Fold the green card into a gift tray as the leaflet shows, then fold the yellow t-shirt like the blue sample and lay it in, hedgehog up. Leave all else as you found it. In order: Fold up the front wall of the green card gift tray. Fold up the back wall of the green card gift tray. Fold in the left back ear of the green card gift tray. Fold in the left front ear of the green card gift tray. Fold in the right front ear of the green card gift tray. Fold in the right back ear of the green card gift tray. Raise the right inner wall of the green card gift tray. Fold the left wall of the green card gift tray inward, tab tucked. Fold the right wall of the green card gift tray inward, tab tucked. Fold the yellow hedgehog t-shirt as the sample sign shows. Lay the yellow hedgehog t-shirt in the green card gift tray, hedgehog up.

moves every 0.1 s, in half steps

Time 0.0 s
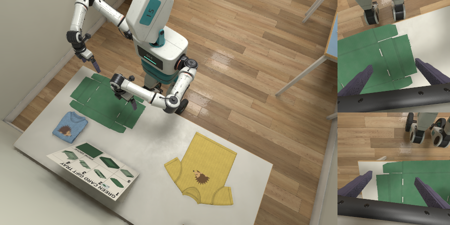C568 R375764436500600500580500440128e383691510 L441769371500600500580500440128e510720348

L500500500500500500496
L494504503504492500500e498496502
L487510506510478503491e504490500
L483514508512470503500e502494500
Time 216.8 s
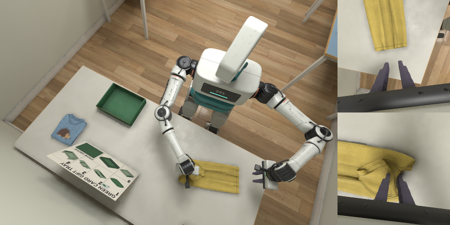C568 R539798266513599498402513516015e500730337 L628762257499600495516505599028e688708304

hold
R498506502500500502494
hold
hold
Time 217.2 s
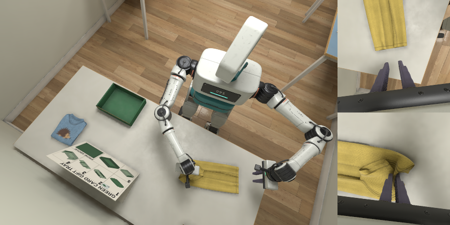C568 R539798267512599497402512516009e500730337 L628762257499600495516505599028e688708304

R498506500502500500500
hold
hold
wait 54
R487496504500502496500
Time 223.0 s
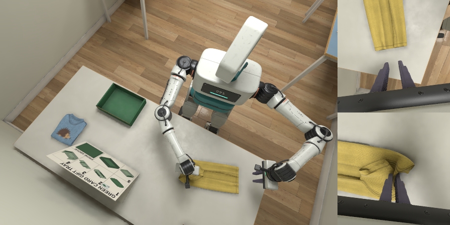C568 R539798266513599498402513516009e500730336 L628762257499600495516505599028e688708304

R475486509499504492500
R470480510499504490500
R477478509499504490495
R487486504499502494500
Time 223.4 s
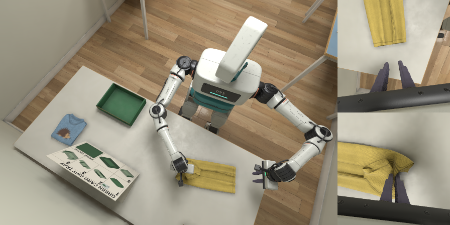C568 R534794268519598497404519518007e492730340 L628762257499600495516505599028e688708304

R496496501
hold
hold
hold
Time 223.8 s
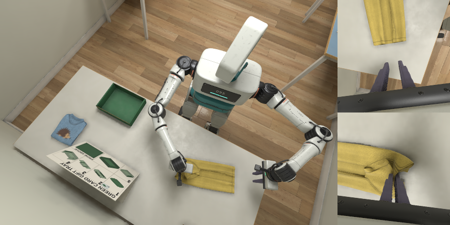C568 R533793269520598497404520519006e491730341 L628762257499600495516505599028e688708304

hold
hold
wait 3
R483498522500508498500 L479500509500504500497
R466496546500516498500 L458498517502508500504
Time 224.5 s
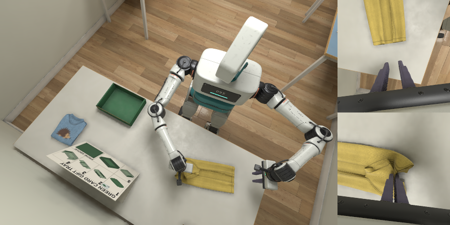C568 R532793270520598496404520521005e489730342 L626762258499600495517505598028e687708304

R457498557500520500500 L445496521502510498500
R459500555500520500500 L447496522502510498490
R459500555502520498500 L449498520502508500500
R457500555502520498500 L449498520500508500500
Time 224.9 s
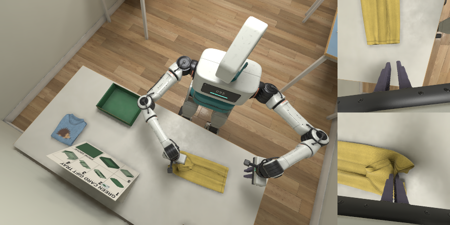C568 R523793282519598492409521535005e474732354 L615761263500600497524503597018e680707299

R459502555502518500500 L447498522500510500500
R459502555502516500500 L447498520502510500494
R459500553502516500500 L449498520502510500500
R459500553502516500500 L449498520502510500500
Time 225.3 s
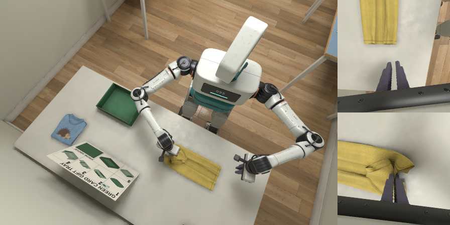C568 R514793294518598490414521546005e464732366 L603761267500600497531503595012e672706295

R459500555500514498500 L449496520502508500500
R459500555500512498500 L449496520502508500496e459490487
R459500553502512500500 L449498522502510500500e461488489
R461500554502512500500 L449498520500510500500
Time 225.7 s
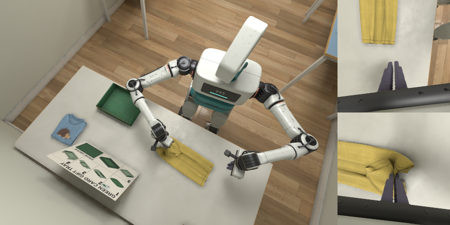C568 R504793306517598488419521555005e457731380 L592760272500600499537501593006e663704292

R461502556502510500500 L447498520500508500500
R459500555502510500500 L447496520502508500494
R459500553500510500500 L449498520502510500500
R462500550500508500500 L453498518502510500500
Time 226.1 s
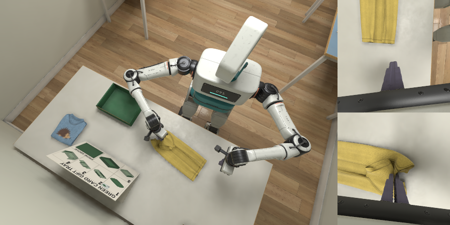C568 R496793318516598487423521561005e453729395 L580759276500600500544500590000e653703290

R476500531 L470498512
L489500505
hold
R500500500502502500500
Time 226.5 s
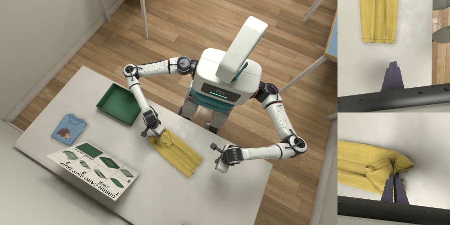C568 R493793322516598487424521562005e452728400 L576759278500600500546499589000e649703290

R500500500
hold
R498500502 L502500500500502500500
R482494514 L508498503500514500500
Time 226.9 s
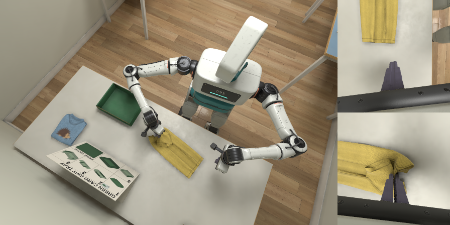C568 R492793322516598487425520563005e452728400 L577759278500600500546500589000e650703290

R468488526 L515498506500526500500
R462484531 L519498506500532500500
R464482530502500502500 L519498506500532500500
R473478521505500505500 L519500506500532500500
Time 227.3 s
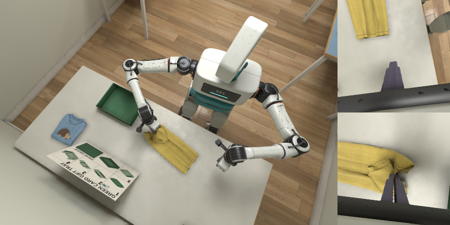C568 R485790328515598487425520563005e451725408 L580759279500600500564500576000e654704290

R487474508507500507500 L519500508500532500500
R502468496509500511500 L521498507500532500500
R514462488510500513500 L519498506500532500500
R523464481512500514500 L519500508500530500500
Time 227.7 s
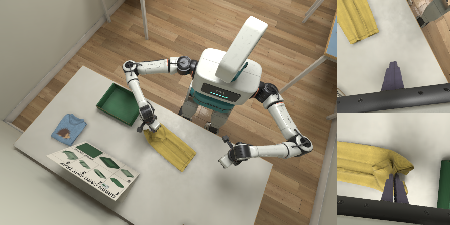C568 R485783328508599493423510563005e451725402 L585758280500600500581501558000e658705291

R527470475512502514500 L519500508500530498500
R532474474510502513500 L519498506502532498500
R532476474510500513500 L519498506502532500500
R534478474510498513500e521480426 L519498508500532500500
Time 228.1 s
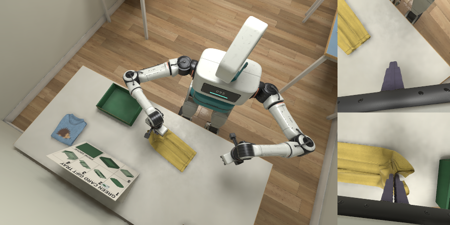C568 R491777323498600502423497564005e455724385 L589758282500600500593500537000e662706292

R534480474511500511500e525468429 L519498508500532500500
R534484472509500511500e529464433 L519498506500532500500e517496506
R536490470509500511500e532464436 L519498506500532500500e511494505
R536492470509500511500e536466438 L519498506500530500500
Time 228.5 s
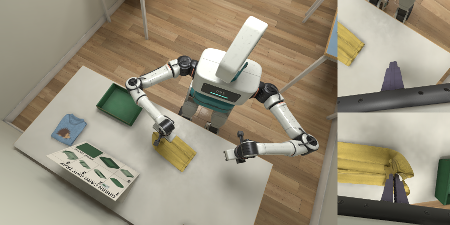C568 R499773317489599509424486563004e461716369 L593758284500600500599500513000e666705293

R536494470509500511500e542464439 L519500508500530500500
R536494470509500511500e546464441 L519500506500532500500
R536496468507500511500e552464442 L519498506500532498500
R536504470507500511500e551468450 L519498506500532498500
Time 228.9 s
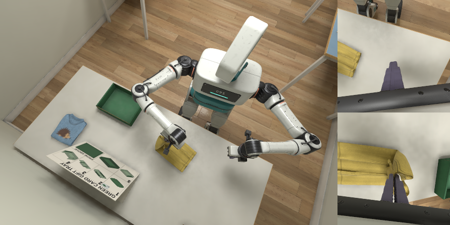C568 R507772310481597516426475562004e471709356 L597758285500600500599500489000e670706294

R534512472509500511500e559474447 L517498508500532500500
R534516472509500511500e561478451 L519498508500532500500
R534518472509500511500e564482454 L519498506500532500500
R534518472509500511500e568486456 L519498508502530500500
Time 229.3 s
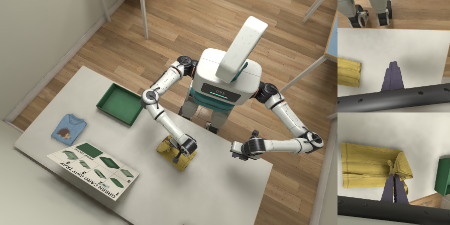C568 R514775304472593523428464560004e485704345 L601757287500600499594500465000e674707296

R534518472509500511500e572492459 L519498508502530500500
R532524474509500511500e569504464 L519500506500532500500
R527530475507498511500 L519500506500532500500
R525532477509498511500e568524470 L519498506500532500500
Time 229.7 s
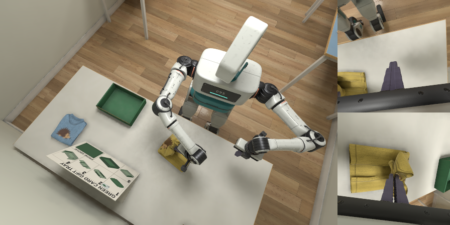C568 R521780298465589530432454557004e500705337 L606757289500600500583500444000e678708298

R525530481509500511500e572518475 L517498506500530498500
R516518488e544510485 L511500505500518498500
Re513500496 L504500502
R498502500
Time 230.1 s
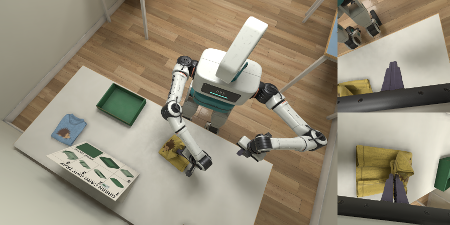C568 R524785295460586533434448555004e510707333 L608757290500600500574500432000e680709299

hold
hold
hold
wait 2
R509514493505500505500
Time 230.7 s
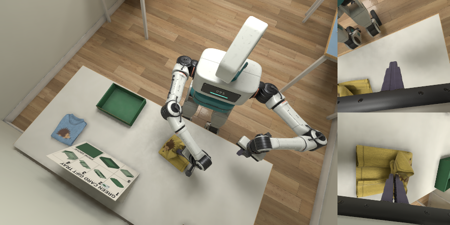C568 R524785295461586533434449555004e510707333 L608757290500600500574500433000e680709299

R516526488509500509500
R520532484508498513500
R516530484507498511514
R511518491503500506512
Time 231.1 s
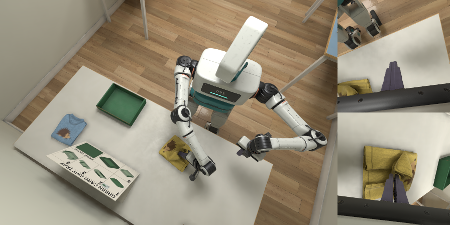C568 R528791292455580538438441551004e524717330 L608757290501600500574500433000e680709299

hold
hold
hold
hold
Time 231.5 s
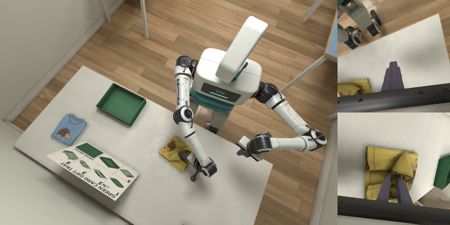C568 R529792292454580539439440551016e526718330 L608757290500600500574500433000e680709299

hold
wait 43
R500500500500500500514
hold
hold
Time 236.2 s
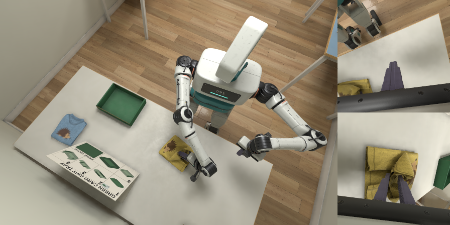C568 R529792292454580539439440551030e526718330 L608757290500600500574500433000e680709299

hold
R500500500500500500510
hold
R500500498
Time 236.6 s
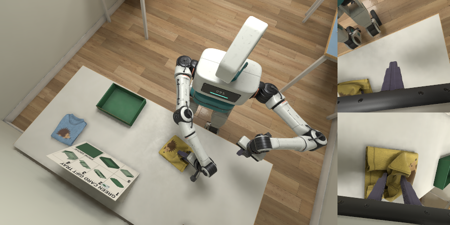C568 R529792292454580538439440551040e526718330 L608757290500600500574500433000e680709299

R507500493497500496500
R513498490493500491500
R518496486489500489500
R522496483488500486500
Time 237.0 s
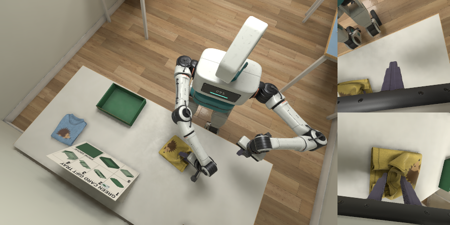C568 R532791290459585534435447555040e524716330 L608757290500600500574500433000e680709299

R525498479488500484500
R523502479486500482500
R523504481486500482500
R522506483486500482500
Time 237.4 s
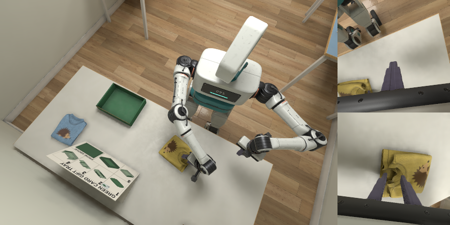C568 R537791285471592524429462559040e519713331 L608757290500600500574500433000e680709299

R522506483484500482500
R518504484486500482500
R511502489491500489500
R504502497
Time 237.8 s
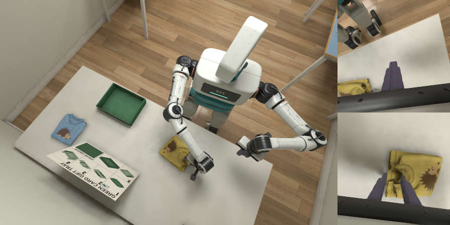C568 R540792282480597516426474562040e512711332 L608757290500600500574500433000e680709299

hold
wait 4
R498502500
hold
hold
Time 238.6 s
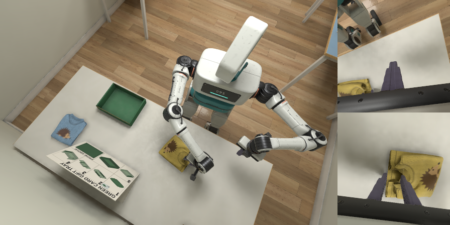C568 R540793282480597516426474562040e512711332 L608757290500600500574500433000e680709299

hold
R491498507493500491500
R484496512486500482500
R482498514483500478500
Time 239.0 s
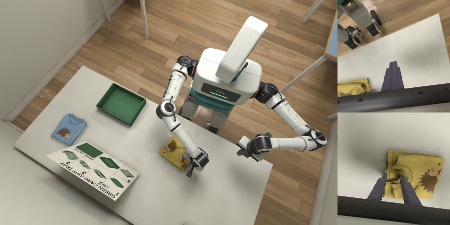C568 R538792284488599509424485563040e503709335 L608757290500600500574500433000e680709299

R489506511483500478500
R495512505484500480500
R500514502486500482500
R507512495490500487500
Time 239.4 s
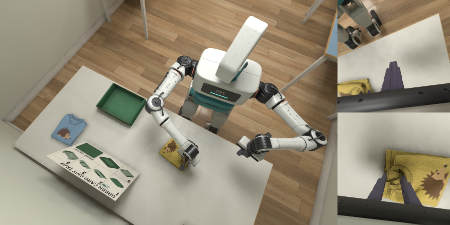C568 R537795285502600498423503564040e488710342 L608757290500600500574500433000e680709299

R513506490493500491500
R518502486497500494500
R518502484497500496500
R518502484
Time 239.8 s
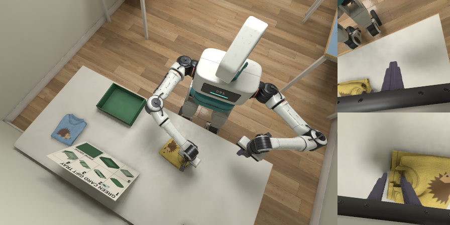C568 R540795282507600494423509564040e488711342 L608757290500600500574500433000e680709299

R520500484
R520498484
R520498484
R518496484
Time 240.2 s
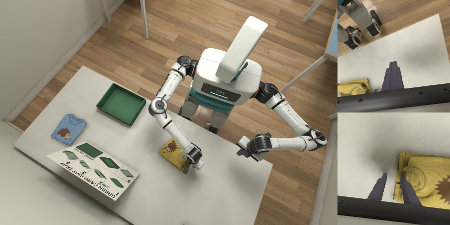C568 R545795278507600495423509564040e493712339 L608757290501600500574500433000e680709299

R518492486
R514482488502500502500
R509470491502500502507
R496456503503500504500
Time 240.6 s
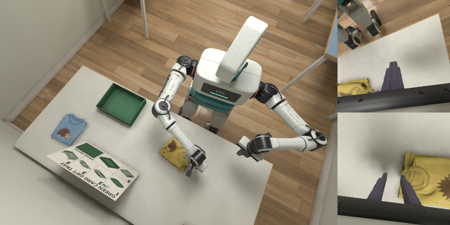C568 R547790276505600496423507564040e497711337 L608757290500600500574500433000e680709299

R480448518503500504520
R468450526503500504500
R462458531503500504517
R455468537
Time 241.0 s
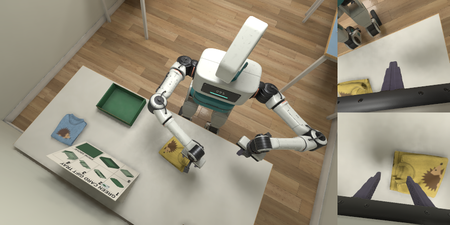C568 R540780282502600498423503564077e492704340 L608757290500600500574500433000e680709299

R451472540502500502516
R448476542
R451476540504500502516
R451476540
